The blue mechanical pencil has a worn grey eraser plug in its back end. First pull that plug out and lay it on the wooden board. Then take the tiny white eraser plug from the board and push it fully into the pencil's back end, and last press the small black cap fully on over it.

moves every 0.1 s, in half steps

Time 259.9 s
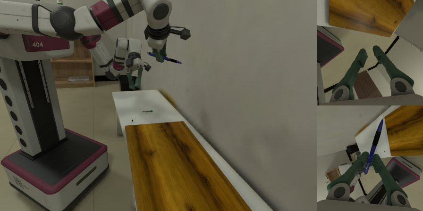C525 R504526412512571570462568438010e437502377 L476568433512577438582457462017e432568494

R498500500508546545500 L491596549519438534500
R500502500507546547500 L491598549521438532500
R500500500507546547500 L491596549523438532500
R500498500508546545500 L489596549523438530500
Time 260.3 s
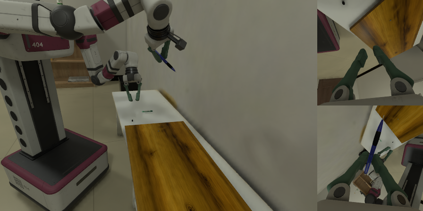C525 R504526412512571569422550462010e437502378 L474590445516589456599484503017e415574484

R500500500508548545500 L489596549525440529500
R500500500508548545500 L489596547529442527500
R500500500508544543500 L489592545530444523500
R500500500507534535500 L492582535524456517500
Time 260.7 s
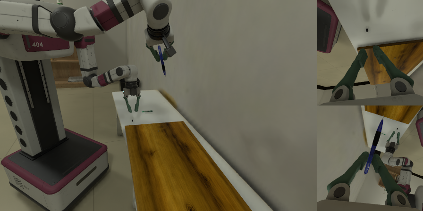C525 R504526412512571569402520497010e437503377 L471611455510598481589499546017e408575477

R500500500506524525500 L496572524517472512500
R500500500503514512500 L497552512509486507500
L500532502
L500514498
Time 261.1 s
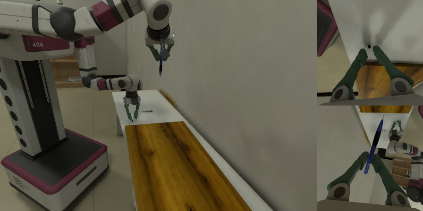C525 R504526412513571570401509509010e437503377 L471623459506599490582501558017e407575475

hold
hold
L500504500
L500510500
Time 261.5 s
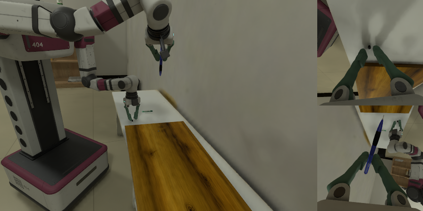C525 R504526412513571570401509509010e437503377 L471624459507599490582500557017e407575475

L500514500
L500516500
L500512500
L500506500
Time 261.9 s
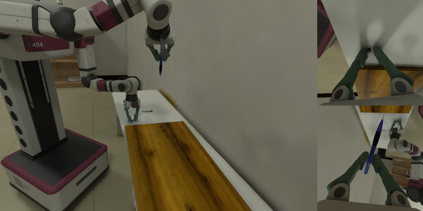C525 R504526412513571570401509509010e437503377 L471627459507599490582500557017e407575475

L500502500
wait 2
L500502500500500500492
L500502500500500500492
L500502500500500500492
hold
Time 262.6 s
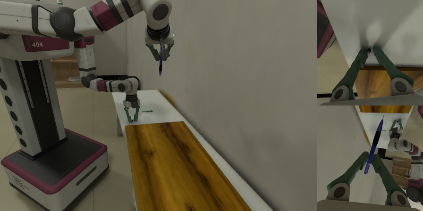C525 R504526412513571570401509509010e437503377 L471627459507599490582500557014e407575475

hold
L500500500498500500495
hold
hold
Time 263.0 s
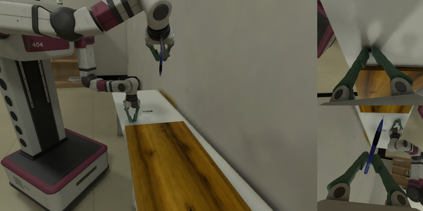C525 R504526412513571570401509509010e437503377 L471627459507599490582500557008e407575476

hold
hold
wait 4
L500486500
L502468500500502500500
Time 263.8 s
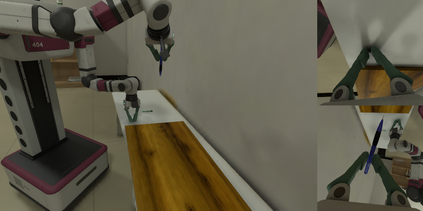C525 R504526412513571570401509509010e437503377 L471626459507599490582500557008e407575476

L506446499496514496500
L514426497493530493500
L524412496487546489500
L532406497482558484500
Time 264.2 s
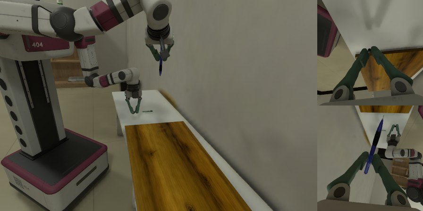C525 R504526412513571570401509509010e437503377 L474610458510598482592498539008e411574481

L534402497482566482500
L535400495484566480500
L533400493484566480500
L533402493484566478500
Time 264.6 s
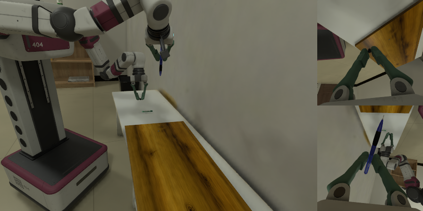C525 R504526412513571570401509509010e437503377 L482589457511593465598485491008e427566502

L531400493484566476500
L529400491484566476500
L531398489486564475500
L531398487487562473500
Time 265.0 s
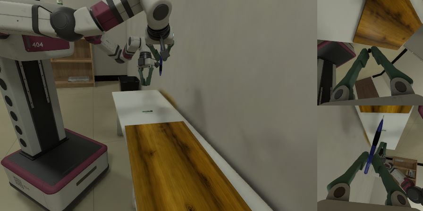C525 R504526412513571570401509509010e437503377 L488567456507587452578465448008e444543523

L530400485485562470500
L530400481485562468500
L531400475487560469500
L529402471489558469500
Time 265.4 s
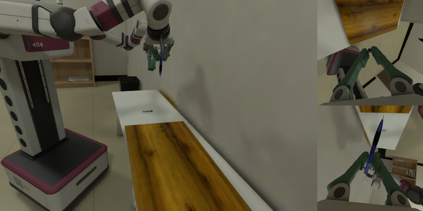C525 R504526412513571570401509509010e437503377 L495545451501581442536445425008e455524525

L526406464489556469500
L522410458487554469500
L519416448489552469500
L514422437491546471500
